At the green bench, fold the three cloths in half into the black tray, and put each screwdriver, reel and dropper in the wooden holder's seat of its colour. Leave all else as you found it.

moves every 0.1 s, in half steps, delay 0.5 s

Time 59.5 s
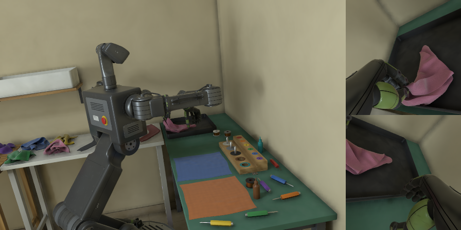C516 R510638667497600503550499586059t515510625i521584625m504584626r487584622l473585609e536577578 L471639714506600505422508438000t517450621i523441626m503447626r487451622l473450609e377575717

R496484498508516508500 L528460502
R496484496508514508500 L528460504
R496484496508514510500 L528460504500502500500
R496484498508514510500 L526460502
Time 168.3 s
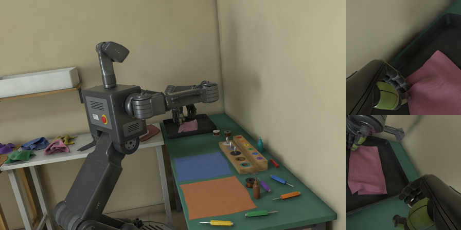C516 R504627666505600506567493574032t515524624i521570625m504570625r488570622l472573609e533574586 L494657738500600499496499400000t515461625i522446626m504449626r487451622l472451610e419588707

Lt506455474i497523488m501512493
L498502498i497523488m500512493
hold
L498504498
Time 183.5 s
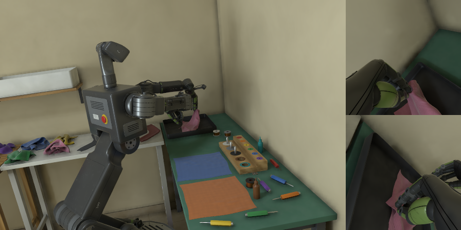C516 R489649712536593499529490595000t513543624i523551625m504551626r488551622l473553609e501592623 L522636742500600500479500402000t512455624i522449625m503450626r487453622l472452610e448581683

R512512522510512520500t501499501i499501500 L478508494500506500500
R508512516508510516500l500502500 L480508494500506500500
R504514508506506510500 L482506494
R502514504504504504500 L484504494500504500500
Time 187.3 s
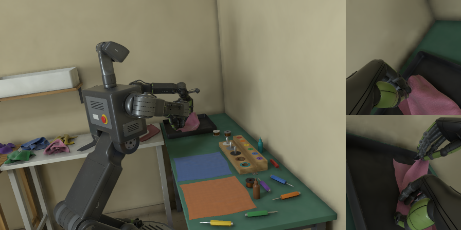C516 R487658711513599505570488570023t516529624i521567626m504567625r487568622l472569609e497600623 L513641740499600500470500404000t512455624i522450625m503450626r487453622l472452610e431581700

hold
Rt498491501
hold
hold
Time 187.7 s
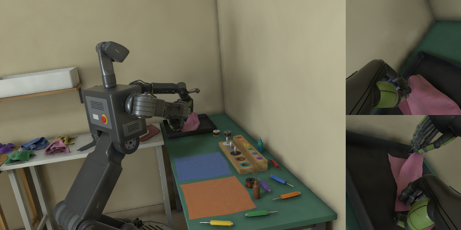C516 R486658707513599504577487563024t516528624i521567626m504567625r487568622l472569609e497601623 L513641740499600500470500404000t512455624i522450625m503450626r487453622l472452610e431581700

R500502496 L498498498
R500498498 L496498498
R502492500 L492498498
R504488504t499496501 L488500498
R508484510498498500500t500502500 L486502496
R508484514t501506499 L484504496
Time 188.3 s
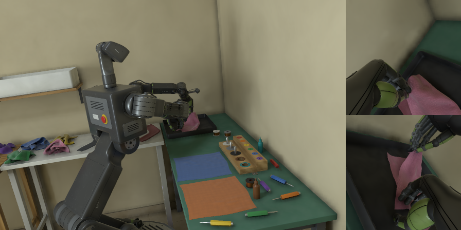C516 R486658706513599504577488562026t515526625i521567626m504567625r487568622l472569609e497602623 L513641740499600500470500404000t512455624i522450625m503450626r487453622l472452610e431581700

R510490516498498498500t501506499 L482506498
R512496514498496496500 L482506498
R510500512 L482504498
R506504510500498498500t500501500 L486504498
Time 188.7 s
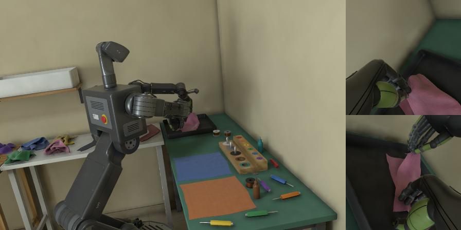C516 R486656707513599503577488562032t514520626i521567626m504567625r487568622l472569609e497601623 L511641740499600500470500404000t512455624i522450625m503450626r487453622l472452610e429581701

R504504504 L490502498
R502502500 L494500496
hold
R500498498
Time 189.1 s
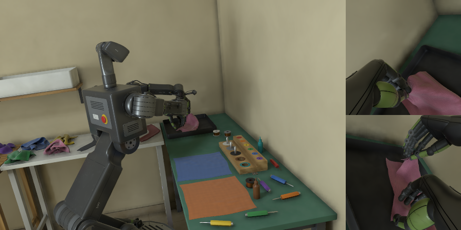C516 R489656712514599501576488564026t515526625i521567626m504567625r487568622l472569609e494598625 L507643740499600500470500404000t512455624i522450625m503450626r487453622l472452610e425581704

hold
hold
hold
R500500496
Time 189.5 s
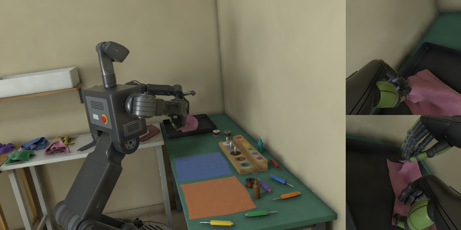C516 R490657713515599501575488565026t515526625i521567626m504567625r487568622l472569609e493599626 L506644740499600500470500404000t512455624i522450625m503450626r487453622l472452610e423582705

hold
R502502498
R502502498
hold
R500500496
R494502492500498500500
R490504488498496500500
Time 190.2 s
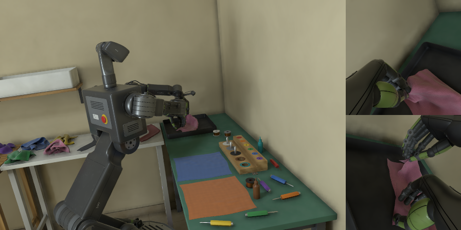C516 R490657713515599501575488565026t515526625i521567626m504567625r487568622l472569609e493599626 L505644740499600500470499404000t512455624i522450625m503450626r487453622l472452610e423582705

R488504486498496500500
R486504486500496500500t500498500
R486504486500494500500
R486504484500494502500t500495501 L500498498
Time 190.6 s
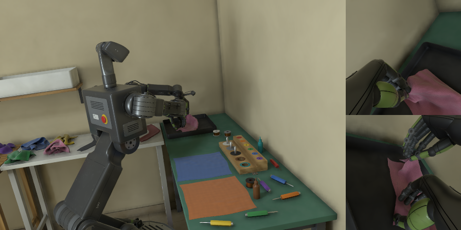C516 R490658712515599501575488565025t515527625i521567626m504567625r487568622l472569609e493599626 L506644740499600500470499404000t512455624i522450625m503450626r487453622l472452610e423582705

R486504484500496502500
R486504486498496500500t500493502
R492504492494498502500t501492502
R498506496490500506500t501491502
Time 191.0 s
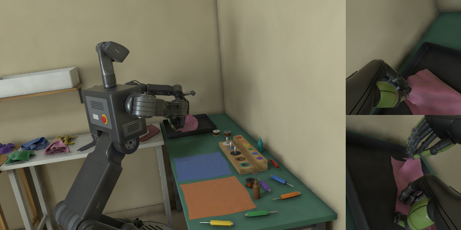C516 R487658710515599501573488568021t515531624i521567626m504567625r487568622l472569609e495600625 L505644740499600500470500404000t512455624i522450625m503450626r487453622l472452610e423582705

R500506498488500508500t501491502
R500504498488500506500t501490502
R500504496492502504500t501490502
Rt501490501
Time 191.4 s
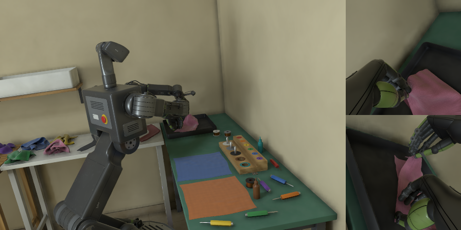C516 R484658708515599501570489570021t515531624i521567626m504567625r487568622l472569609e496600624 L506644740499600500470500404000t512455624i522450625m503450626r487453622l472452610e423582705

hold
hold
hold
Rt501495501
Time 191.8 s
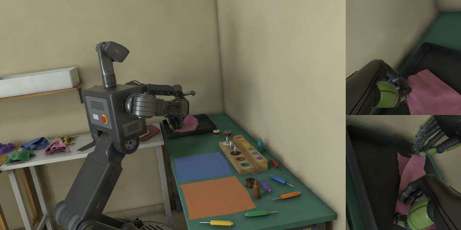C516 R484658708510599493571498571024t515528625i521567626m504567625r487568622l472569609e495599625 L506644740499600500470499404000t512455624i522450625m503450626r487453622l472452610e423582705

Rt501504500i500494500m500495500r500494500l500495500
Rt500506500
Rt500506500i500493500m500495500r500494500l500495500
R502502498t501507500i500493500m500495500r500494500l500495500
Rt501507500i500493500m500495500r500494500l500495500
R502504498t501507499i500493499m500494499r500494500l500495500
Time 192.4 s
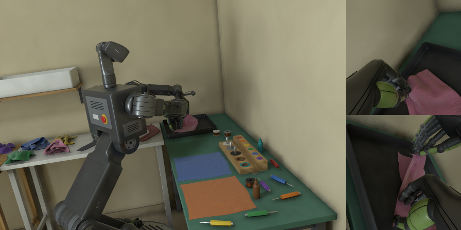C516 R484658708509599492571499570027t515524625i521567626m504566625r487567622l472569609e494599625 L506644740499600500470499404000t512455624i522450625m503450626r487453622l472452610e423582705

Rt501508499i500492499m500494500r500494500l500495500
R502502496t501507499i500493499m500495500r500494500l500495500
Rt501505500i500494498m500495500r500494499l501495500
R500502496t500504500m500495499r501495499l501495500
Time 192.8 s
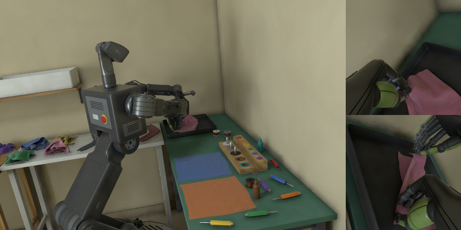C516 R484658708509599492571499570014t514530625i521558626m504559626r487559622l472562609e494599625 L505644740499600500470500404000t512455624i522450625m503450626r487453622l472452610e423582705

Rt501505500m500495500l500495500
R500504496l500496500
R502504496t502513496i499494498m500496498
Rt504528487i498486494m501492495
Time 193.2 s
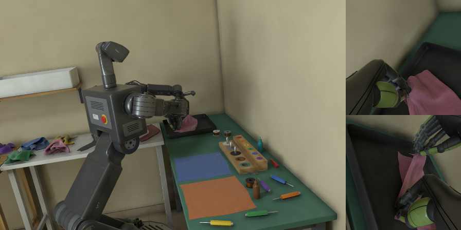C516 R484659708509599492571499570000t515538624i521551626m504552626r487551622l472555609e494599625 L506644740499600500470499404000t512455624i522450625m503449626r487453622l472452610e423582705

Rt506540477i497479490m501488493
Rt507538477i497478489
Rm500488493
hold
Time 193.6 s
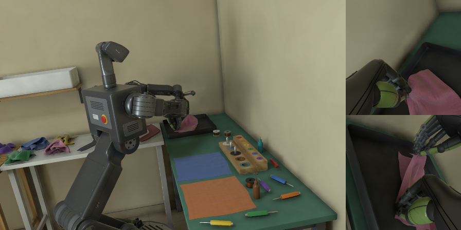C516 R484659708509599492571499570000t514541625i521548625m504549626r488547621l472549609e494599625 L505644740499600500470500404000t512455624i522450625m503450626r487453622l472452610e423582705

Rt507536478
Ri497479488m500487492
Rt508535478
hold
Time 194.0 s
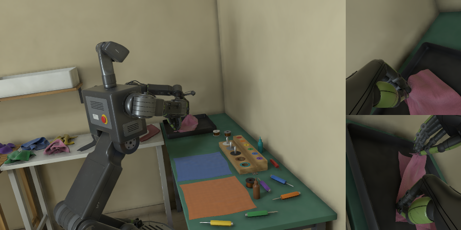C516 R484659708509599492571499570000t514545623i522547625m507549626r488547621l472549609e494599625 L506644740499600500470499404000t512455624i522450625m503449626r487453622l472452610e423582705

hold
Rm500486492
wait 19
Ri497479489
hold
hold
hold
hold
hold
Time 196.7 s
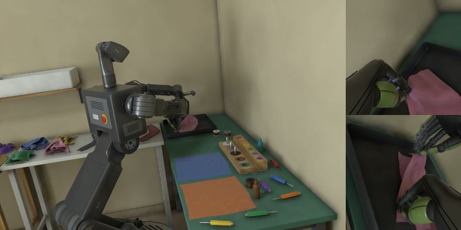C516 R484659708509599493571499570000t513547622i521547624m505549626r488547621l472549609e494599625 L506644740499600500470499404000t512455624i522450625m503449626r487453622l472452610e423582705

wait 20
R502496496
R504490496 L500496498
R508480494500498500500 L502494498
R512470490500496502500 L504492496500502498500
R520466486502494504500 L508492496
R526468484502490504500 L508490498502502500500
R532470482502488504500t502496502i500504501m499501499r500504500l500504500 L512490498502504500500
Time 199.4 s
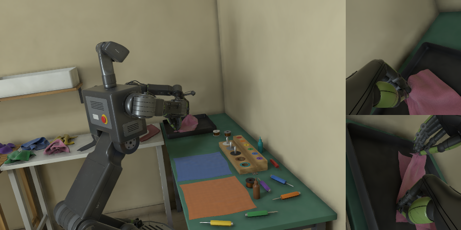C516 R484659708509599492571499570000t513547622i521546624m505549626r488547621l472549609e494599625 L506644740499600500470499404000t512455624i522450625m503449626r487453622l472452610e423582705

R536472480502486506500t501495502i501505502m499502500 L512490498
R538472480502486506500t502502499i501500500m499500499 L512488498500504498500
R536474480502486506500t501505497i500497499 L514486498502506498500
R536476480502486506500t501501499i500499499m500499499 L516486498504506498500
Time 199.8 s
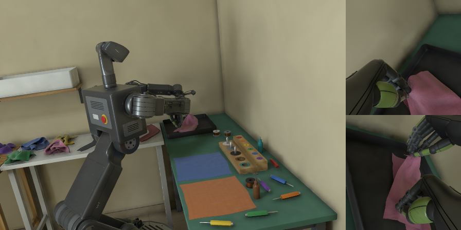C516 R488652706508600494567499574000t513547622i521546624m505549626r488547621l472549609e502595622 L507642740500600500469500405000t512455624i522450625m503449626r487453622l472452610e424581705

R538476480502488506500i499499500 L520486496504506498500
R540476482502488504500i500499500 L520486496502506500500
R540476482502488504500e530498464 L518486498502506500500
R540478484502490502500 L520488498504506498500
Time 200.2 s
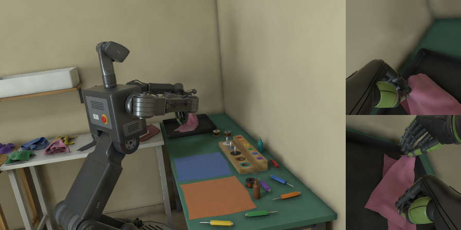C516 R495647702505600496560500580000t513545623i523551626m503551626r488551621l472553609e510593616 L510641740501600500466500406000t512455624i522450625m503449626r487453622l472452610e426581704

R540478486504492500500 L520488498506506498500
R540476488504492500500 L520486498506508498500
R542478490504492500500 L520486496504508496500
R538480492504492500500 L518490498504506498500
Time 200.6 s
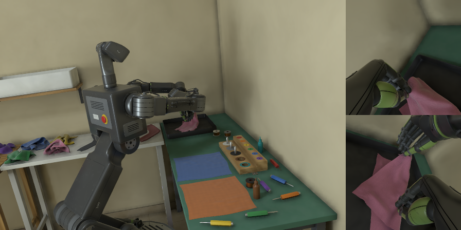C516 R504641699502600499552500585000t513544623i523551626m503551626r488551621l472553609e519591608 L514638740501600502462502407000t512455624i522450625m503449626r487453622l472452610e428580702

R532484492504494498500 L516492498504506498500
R522490494 L510492496
R512492496502498500500 L504494498502502498500
hold
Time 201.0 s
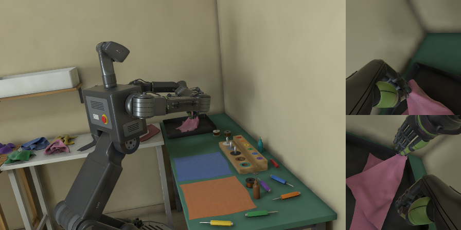C516 R513637696501600502546498589000t513544623i523551626m503551626r488551621l472553609e524589602 L519636741503600506457506410000t512455624i522450625m503449626r487453622l472452610e432580700

hold
hold
hold
hold
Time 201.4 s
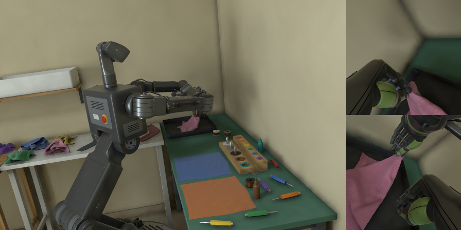C516 R520634695502600504542495590000t513544623i523551626m503551626r488551621l472553609e527588597 L523635740505600508454509412000t512455624i522450625m503449626r487453622l472452610e434579698

hold
R498500500
hold
R498498498
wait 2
Rm500499500
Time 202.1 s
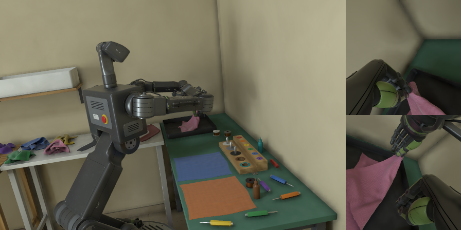C516 R520634695502600505542495591000t513544623i523551626m503551626r488551621l472553609e527588597 L523635740505600508454509412000t512455624i522450625m503449626r487453622l472452610e434579698

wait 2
Rt500500499
hold
Rt500501499m501499499
R496498500t501500500i500501500m500500499r499501501l500501500
R492500504500500498500t500493501i501507501m500507500r499508501l499507501
R484502512t500484501i501516501m500514500r500515501l498513501 L496498498500498502500
R474504520500502498500t501482501m500516500r501512500l500516500 L494498498498496502500
R464506528502504496500i500516500m500512500r501509499 L494498498498496500500
R458508534i498508499r500506499 L494500500498496500500
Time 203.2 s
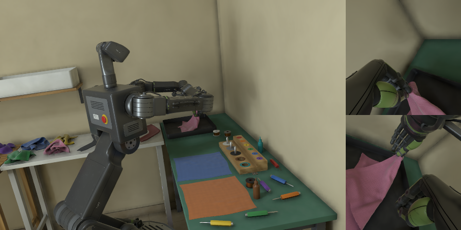C516 R520634695502600505542495591000t513543622i523550626m504550626r488551621l472553609e527588597 L523635740505600508454509412000t512455624i522450625m503449626r487453622l472452610e434579698

R454510536502502496500 L492500500498494502500
R456512538502502494500 L492500498498494502500
R456512538502502496500t501501501i499500499 L492500498498496502500
R458512538502502496500 L492500500498496502500
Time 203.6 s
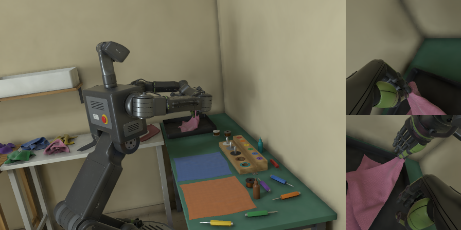C516 R517635698503600504543495590018t513529624i523562627m504563625r488564622l471566610e525588600 L522635740504600507455508411000t512455624i522450625m503449626r487453622l472452610e435579697

R462516540502502496500 L492500498500494500500
R466518542504502496500e452498544 L492502498500494500500
R470520542504500496500e452494540 L490502498498494500500
R472520542502500496500e444504541 L490502498498494500500
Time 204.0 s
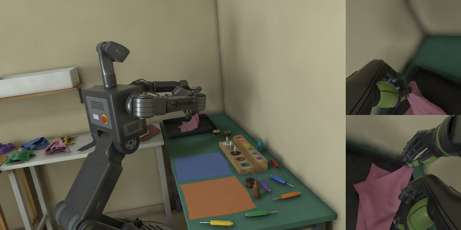C516 R508638707506600505544493589031t514523624i522570626m504569625r488570621l472571610e518589610 L521635741503600506459506409000t512455624i522450625m503449626r487453622l472452610e435580697

R472524542502500496500 L490500498
R474528538502500496500 L490500498500496502500
R480526532 L492500498500496502500
R484526524502500498500 L496500494
